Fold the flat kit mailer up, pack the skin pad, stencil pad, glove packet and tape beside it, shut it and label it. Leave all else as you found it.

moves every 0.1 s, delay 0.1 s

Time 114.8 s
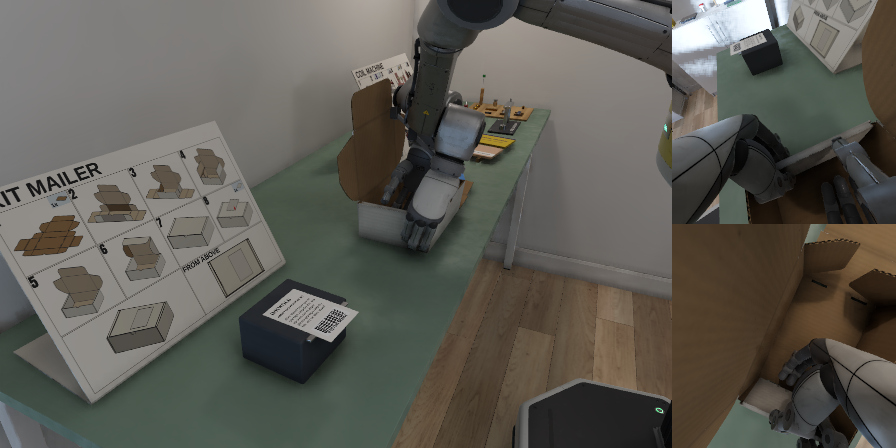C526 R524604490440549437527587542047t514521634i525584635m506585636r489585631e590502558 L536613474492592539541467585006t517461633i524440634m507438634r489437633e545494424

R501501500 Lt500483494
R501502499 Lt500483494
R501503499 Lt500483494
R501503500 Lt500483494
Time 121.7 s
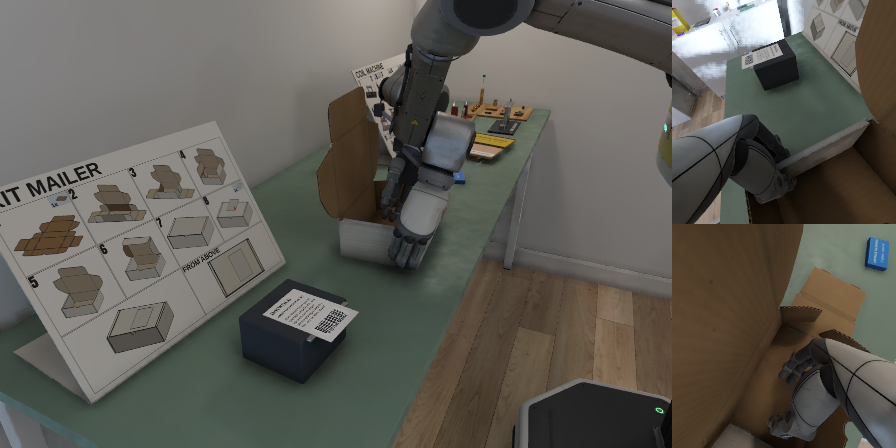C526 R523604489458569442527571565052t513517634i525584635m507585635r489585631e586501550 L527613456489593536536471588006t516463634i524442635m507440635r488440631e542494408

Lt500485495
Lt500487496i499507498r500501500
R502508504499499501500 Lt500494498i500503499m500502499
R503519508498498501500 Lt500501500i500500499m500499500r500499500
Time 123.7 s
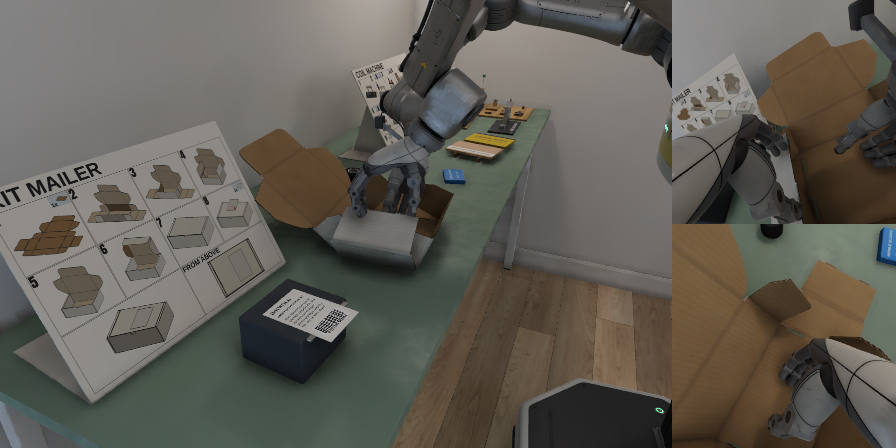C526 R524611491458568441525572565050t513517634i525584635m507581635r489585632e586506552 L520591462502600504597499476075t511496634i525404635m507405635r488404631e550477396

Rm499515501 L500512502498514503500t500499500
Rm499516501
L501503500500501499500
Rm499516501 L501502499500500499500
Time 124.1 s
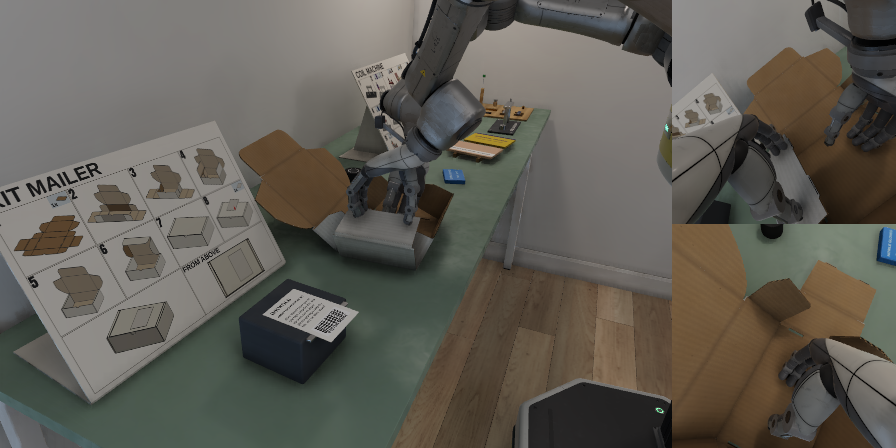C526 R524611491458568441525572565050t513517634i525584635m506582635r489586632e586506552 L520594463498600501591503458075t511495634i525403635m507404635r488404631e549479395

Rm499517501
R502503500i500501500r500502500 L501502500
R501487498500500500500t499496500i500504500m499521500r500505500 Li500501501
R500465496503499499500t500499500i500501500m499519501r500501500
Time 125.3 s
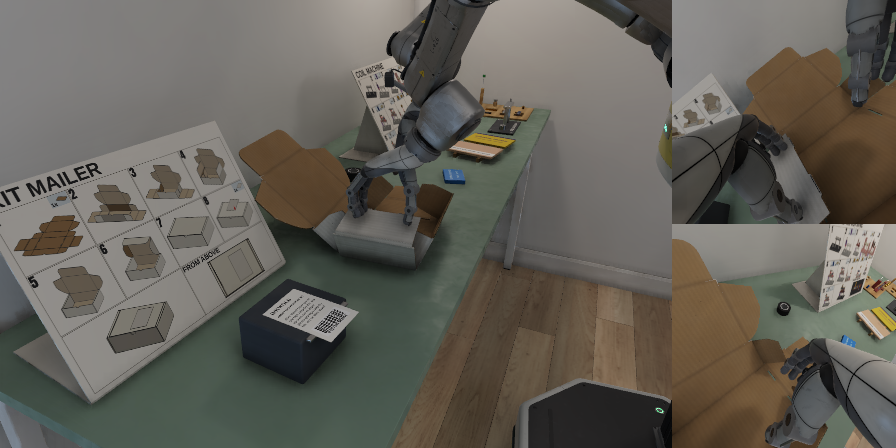C526 R534589507488593466493534594075t511506634i525596635m506596635r489597632e592482546 L520594463498600502591502458075t511495634i524403636m507404635r488404631e549479394

R521505536515464496500e512490512 L502480515500477495500t502490500i501509499m500510500r500510500e500498515
R520505535514464496500e511491512 L503489517501467493500t502489500i500510500m500510500r500510500e497504526
R517512530513464499500e508497511 L503496519502462491500t502489500i500510500m500510500r500511500e495508535
R513521524512465502500e504509517 L502499520502461491500t502490500i500510500m500510500r500511500e495510535
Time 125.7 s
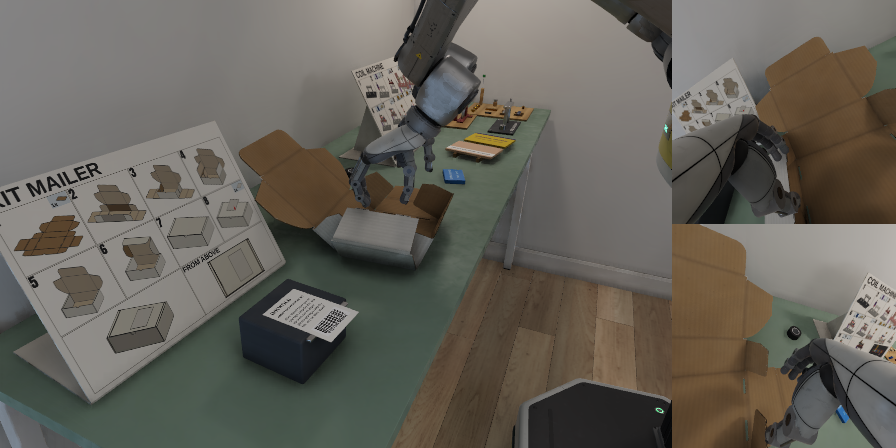C526 R542591522506599484446517583075t511506634i525596635m506597635r489597632e597477552 L520588469505600504600495493051t513483634i525414635m507417635r488417631e549478400

R509530516510464506500e499520518 L502499520502460491500t501491500i500510500m500511500r500511500e495513534
R505536509508464508500e495525514 L502499519502460491500t501491500i500511500m500511500r500510500e495515532
R504540503505472507500 L502499519502460492500t501491500i500511500r500505500
R503541500503484505500 L503500518502461492500t502491500i500510500m500505500r500505500
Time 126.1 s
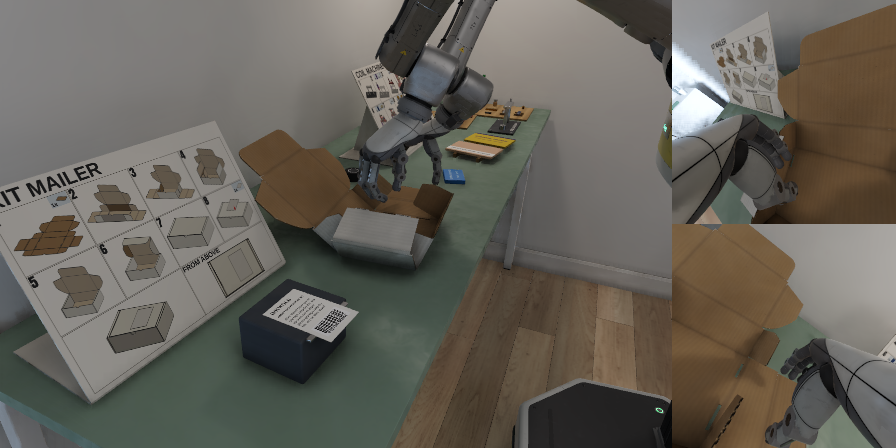C526 R545604529502600499412502547075t511506634i525596635m506597635r489597632e598482558 L521588477514598513586482547025t515471634i525428635m507431636r488431631e548481413

R502538499501493503500 L503505517501462493500t500497500i500505500m500504500r500504500
R500531499 L503513515500465495500t500497500i500503500
R500519499 L503526512498470498500t500496499i500503499m500502499
L502536507496476501500t500501500i500501500m500501500
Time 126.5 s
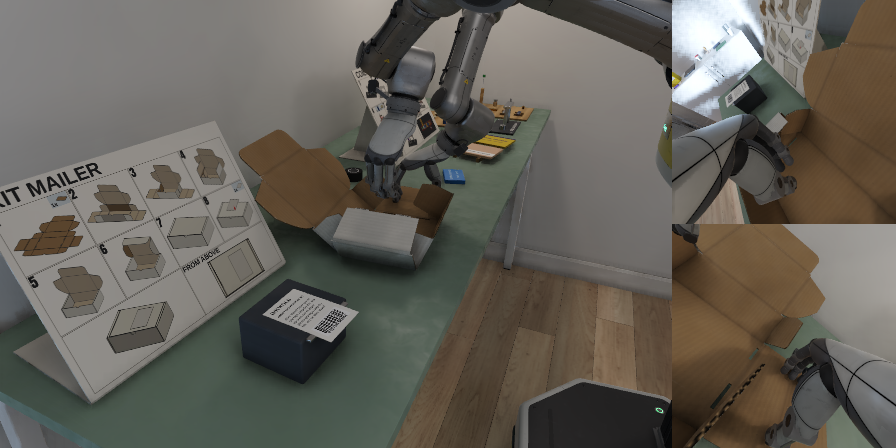C526 R545617529499600501407499537077t511504634i525596635m506596635r489597632e594495560 L522591485513597521549475584013t516465634i525435635m507436635r488435631e546489424

Rt500502500 L497530495494486503500t500501500
L491515481494494503500t500495499i500502500m500502500
Rm501500501 L488502471496499502500t500496499i500501499m500500499r500498500e498497491
Rt500503501 L489498468497500501500t499503500i500495500m500494500r500494500
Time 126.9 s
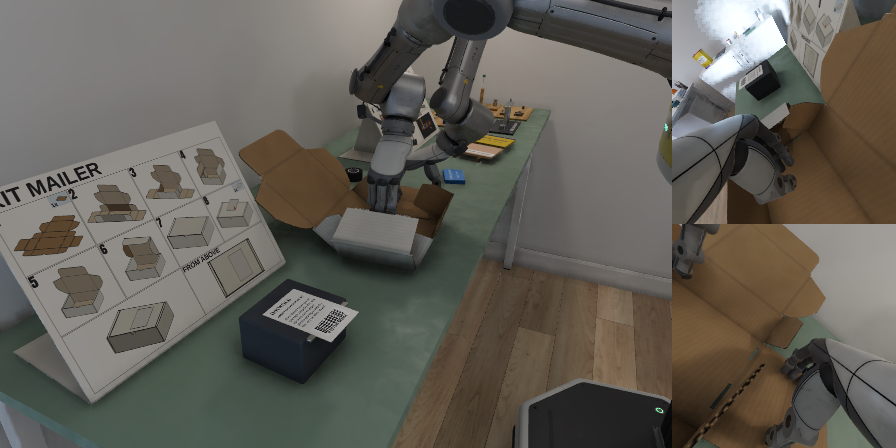C526 R545617529499600501407499537076t511504633i525596635m506596635r489597632e594495560 L520601481507599515533483593008t517462633i525437635m507437635r488435631e545499431

L489497468t498510501i500490501m500490501r500492500
L489497469500501500500t498510501i500491501m500491501r500493500
Rm501500501 L487499471503501499500i500495500m500494500
Rt501504500 L486501475505500498500
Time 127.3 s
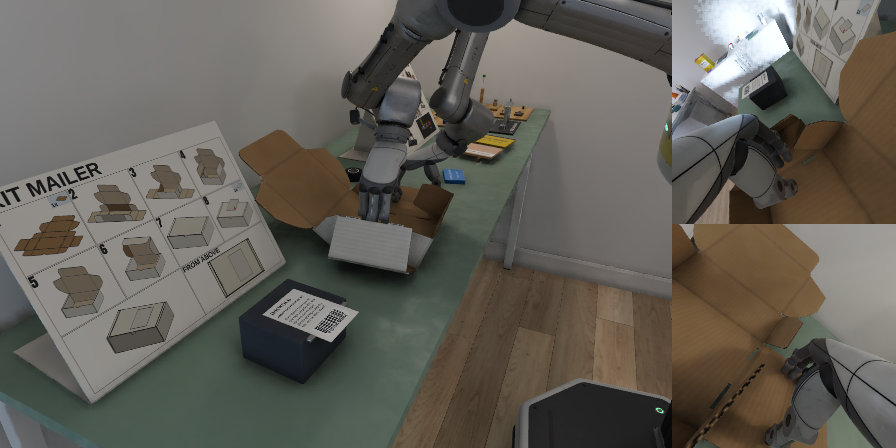C526 R545617529500600501407499537076t511504634i525596635m506596635r489597632e594495560 L515600468506599514534484593027t515471634i525428636m507427636r488427631e544495422

L490503484
Lm499499500
Rt501504501 L500499500501500500500
Rt501505501 Lm499500500
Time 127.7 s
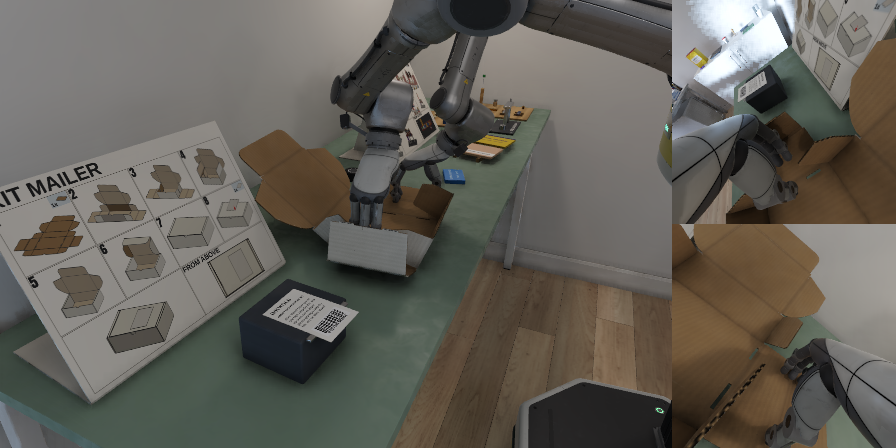C526 R545617529499600501407499537077t511504633i525596635m506596635r489597632e594495560 L512601463508598518533480592030t515472634i525427635m506425635r488426631e543495414

Rm501501502 Lm500501500
L500500500
Rt501505501 Lm501501500
hold
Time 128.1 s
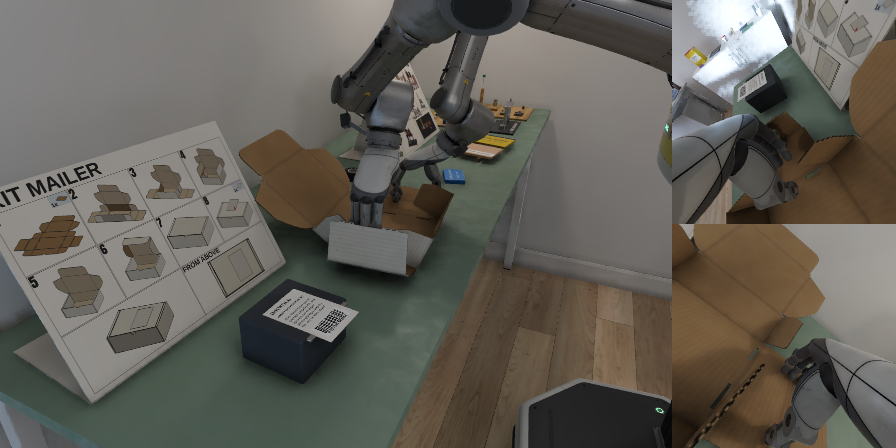C526 R545617529499600501407499538076t511504634i525596635m506596635r489597632e594495560 L512601463508598519533479592029t515472634i525427635m506426635r488426631e543495413

Rt501506501 L499500501
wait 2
L500500500
hold
Rt501506500 L497500501
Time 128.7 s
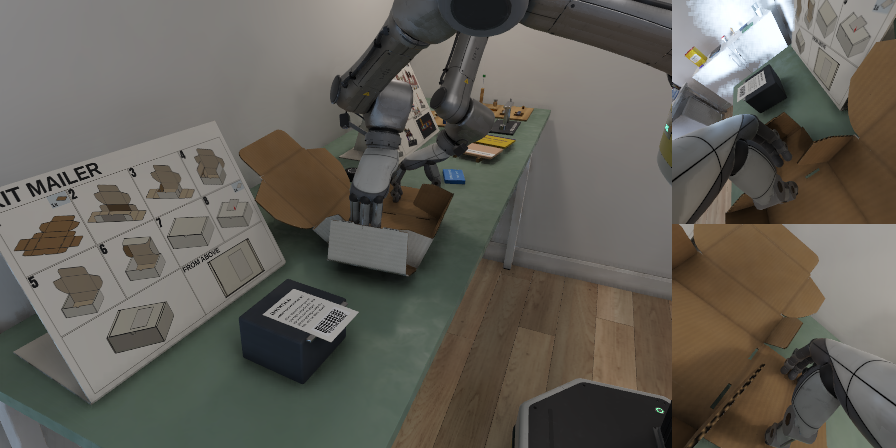C526 R545617529499600501407499538076t511505634i525596635m506597636r489597632e594495560 L512601463508598519533479592029t515472634i525427635m507427635r488426631e542496414

L489502503500502500500
L482503506500504501500
Rm501500500 L478503507500504501500
Rt501507500 L478503507500504501500
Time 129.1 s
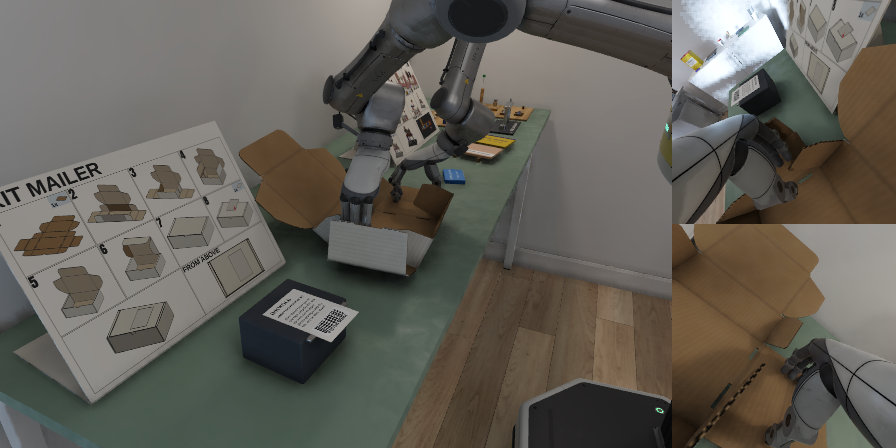C526 R545617529499600501407499538076t511505634i525596635m507597636r489597632e593495560 L507602465508598519537480591029t515472634i525427635m507427635r488426631e542498415

L479503506500504501500
L482503505500503501500t501497500i500503500m500503500r500503500
Rt501507501 L490501503t501495500i500505500m500505500r500505500
Rm500500501 Lt501495500i500505500m500505500r500505500
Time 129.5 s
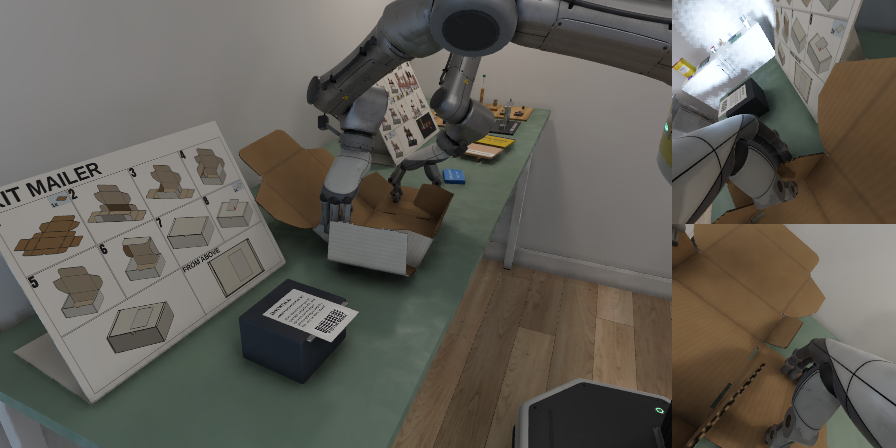C526 R545617529499600501407499538076t511505633i525596635m507597635r489597632e593495560 L499603467509598518541480589026t515471634i525429635m507429635r488428631e541502418

Rt501508501 Lt501496500i500505500m500505500r500505500
L500499500501500500500t501496500i500505500m500505500r500505500
Lt501496500i500505500m500505500r500505500
Rm501500502 Lt501496500i500505500m500505500r500505500
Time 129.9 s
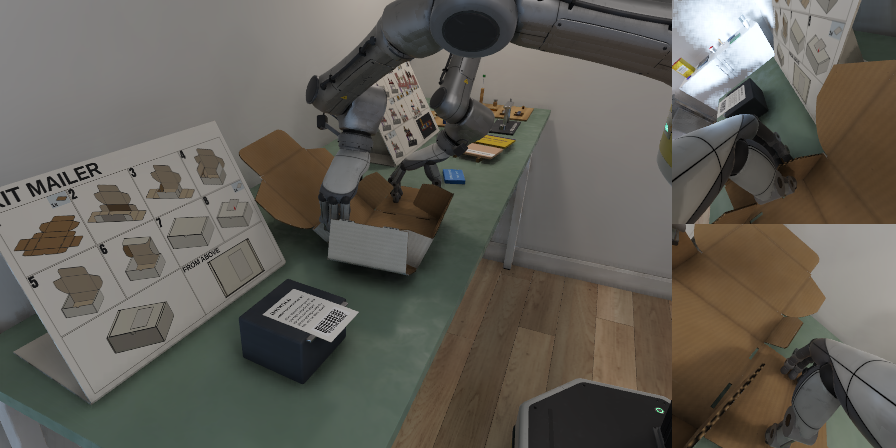C526 R545617529500600501407499537076t511505634i525596635m506597635r489597632e594495560 L498603467508598519541479589013t516465634i525435636m507436635r488435631e541502418

Lt501496500i500505500m500505500r500505500
Lt501496500i500506500m500505500r500505500
Rt501508501m501500501 Lt501496500i500506500m500505500r500505500
Lt501496500m500504500r500505500
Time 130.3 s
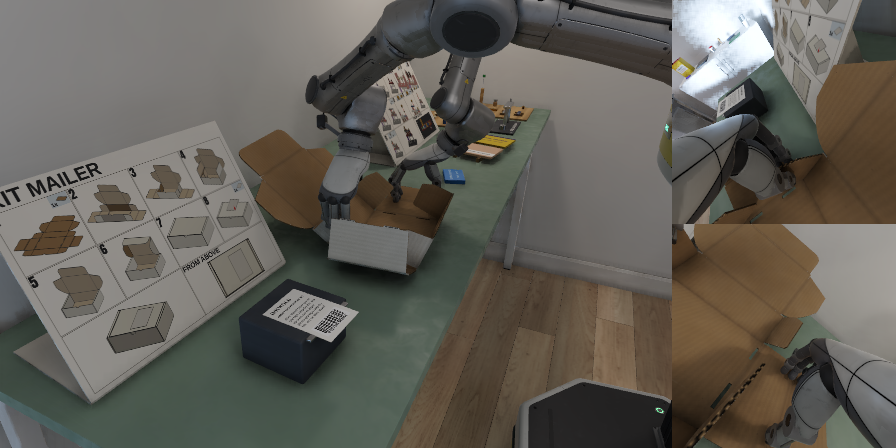C526 R545617529499600501407499537076t511505634i525596635m507597636r489597632e594495560 L498603467508598519541479589002t517460634i525442636m507442636r488441631e541502418

Lt500498499i499502499m500501499r500505500
Lt501492497i499504498m500501499r500505500
Rt501508500m500499501 Lt501487495i498506497m499502498
Lt501486495i499507497r501503499
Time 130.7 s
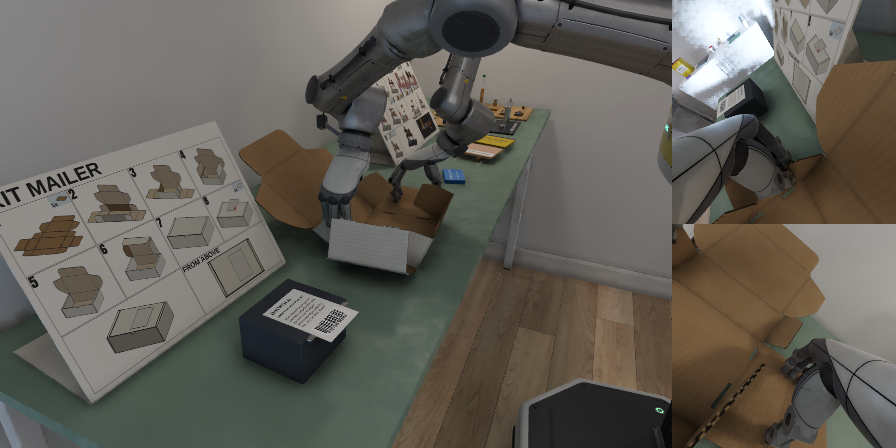C526 R545617529499600501407499537076t511505634i525596635m507597635r489597632e594495560 L498603467509598519541479589000t517460634i525444635m507443635r488446632e541502418

Lt501486496m500503499r501504498
Rt501509500 L504501498501499504500t501487496
L514502494505497513500t501487496
Rm501499501 L524505491509496521500t501487496r500503499
L529510489511494524500t501487495e504483493
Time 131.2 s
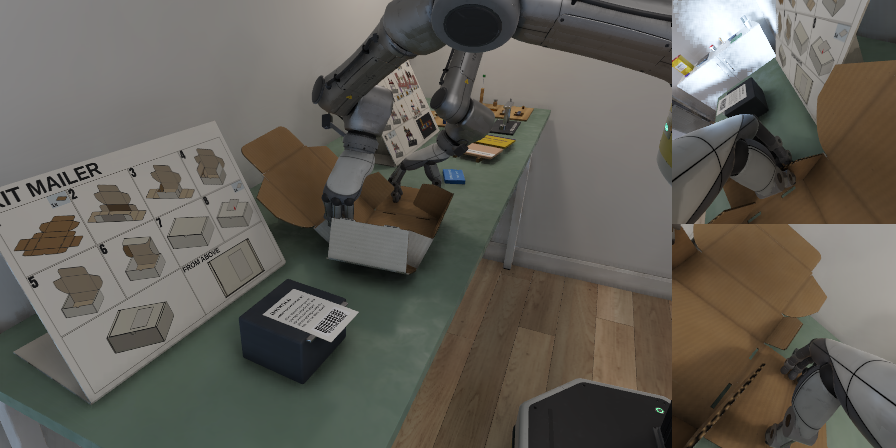C526 R545617529499600501407499537076t511505634i525596635m506597635r489597632e594495560 L500603467501598521541480589000t517460634i525444635m507444635r489446632e542499416

L528513491510493523500t501487495i498505498r500504498e503494506
L524516494505493522500t501487496r500506497
L519515497501494519500t501487496i499504499
R501509500 L510509499500496511500t501486496
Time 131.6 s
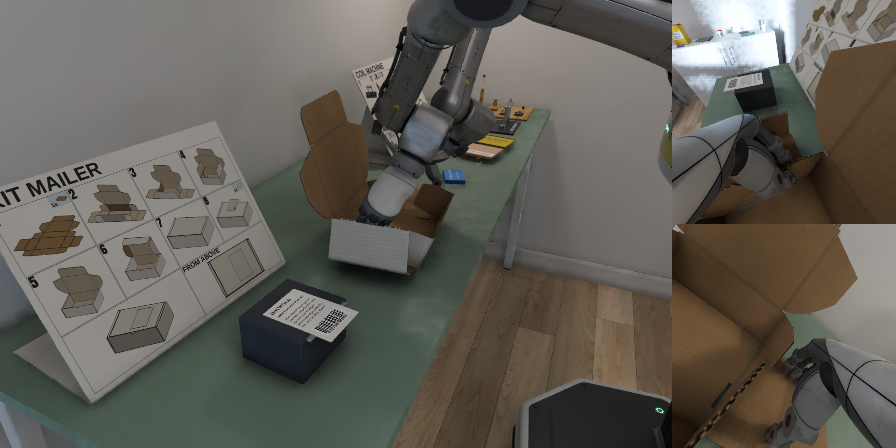C526 R545617529499600501407499537076t511505634i525596635m507597635r489597632e594495560 L509607463466588533540482590000t517460634i524445635m507444635r489445633e544494419

Rt501509501 Lt501486496r500504498
Lt501487496
Lt501487495
Rm500498500 Lt501487495
